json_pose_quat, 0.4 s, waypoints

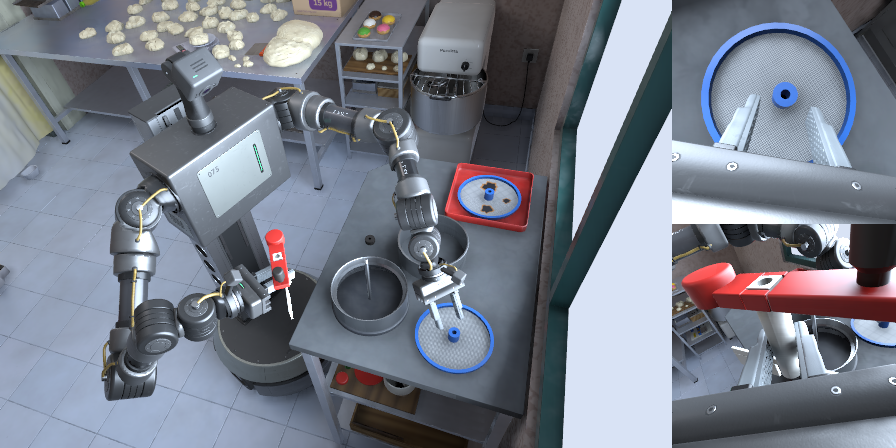R 467 -152 273, 16 96 -21, 99 -17 0, 23. L 760 73 56, 52 -23 -82, -42 -91 -1, 48. Camera 1002 -468 1066, -50 45 -74, 76 64 -11
{"right": {"position": [0.467, -0.152, 0.273], "rotation": [0.406, -0.595, -0.501, -0.480], "gripper": 0.023}, "left": {"position": [0.760, 0.073, 0.056], "rotation": [0.061, 0.932, -0.204, 0.293], "gripper": 0.048}}

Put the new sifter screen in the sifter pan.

{"right": {"gripper": 0.011}, "left": {"position": [0.782, 0.063, 0.024]}}
